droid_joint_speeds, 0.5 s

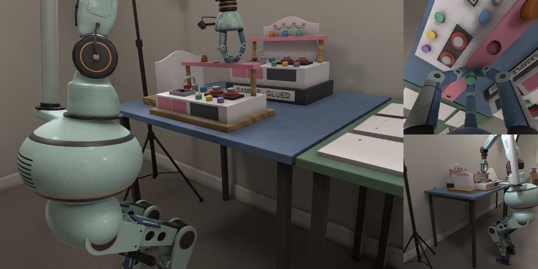R joints 23 3 109 5 58 -32, 371 -153 954, 0 -1 -100, 99 12 0, 18, tips 0 -16 146, 14 9 146, -16 9 146. Torso joints 155. Base. Camera -454 -860 1060, 65 69 -32, 71 -70 -7

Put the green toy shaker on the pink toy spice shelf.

[0.00, 0.00, 0.00, 0.00, 0.01, 0.00, 0.76, 0.000, -0.041, 0.010, 0.047, 0.026, 0.017, -0.044, 0.025, 0.015, 0.000, 0.000, 0.000, 0.000]
